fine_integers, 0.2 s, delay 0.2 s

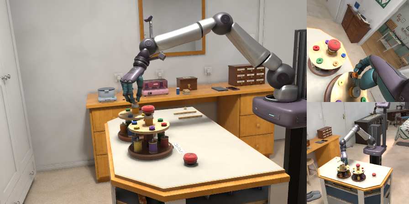R 713 -23 189, -1 1 -100, 81 59 0, 14, tips 15 31 124, 24 61 125, 6 60 125, -10 41 59, -21 41 54. Base. Camera 852 1077 432, -19 -96 -23, -98 20 -5
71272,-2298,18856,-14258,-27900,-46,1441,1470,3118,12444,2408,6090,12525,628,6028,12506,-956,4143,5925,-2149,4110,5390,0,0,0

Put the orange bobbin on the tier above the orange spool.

76358,-7366,14528,-14583,-27737,10,0,1588,3636,12270,2277,5754,12413,618,5805,12379,-1001,4131,5965,-2115,4113,5393,-24,6,2
